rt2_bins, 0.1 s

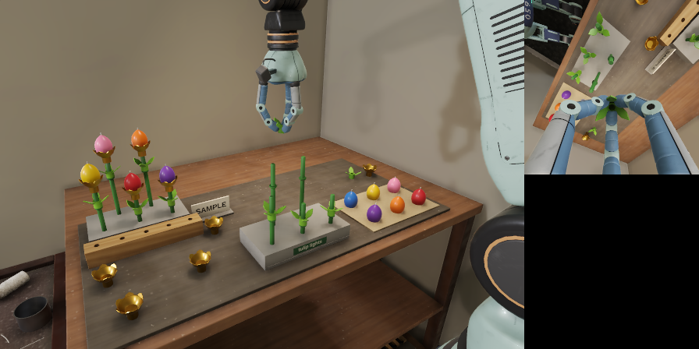R 417 -147 262, 1 0 -100, 95 -30 1, 11, tips 0 -12 146, 11 6 145, -13 8 146. Base. Camera 31 407 452, 57 -71 -41, -79 -62 -2

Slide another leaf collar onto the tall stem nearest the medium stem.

0 125 139 125 128 128 123 255 128 128 128 128 128 128 128 128 128 128 128 128
